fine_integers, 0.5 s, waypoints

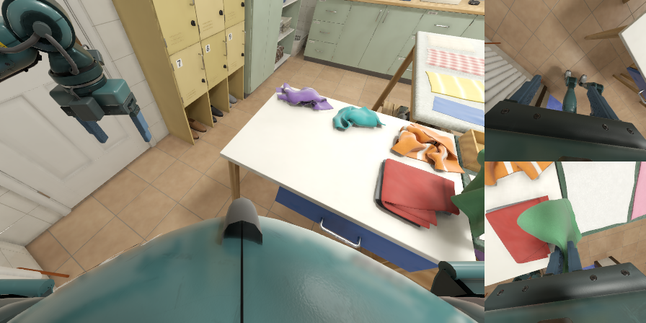R 321 -626 1011, -11 -15 -98, -51 -84 19, 11. L 399 266 1052, 0 0 -100, 3 -100 0, 90. Base. Head 0 52. Camera 105 0 1330, 62 0 -78, 0 -100 0
32126,-62621,101107,28480,-8076,-935,1052,39877,26641,105226,31396,515,56,8959,0,0,0,-13,9009

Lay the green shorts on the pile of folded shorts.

38757,-52175,92457,25420,-7256,-2029,682,39879,26621,105215,31394,515,56,8959,18,-11,0,-15,9007
